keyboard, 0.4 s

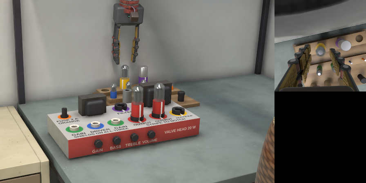R -30 367 1481, -5 99 14, 96 1 29, 46. Base. Camera 505, 1 32 95, 100 -3 0

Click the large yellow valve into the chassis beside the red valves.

> d1 f35 s1
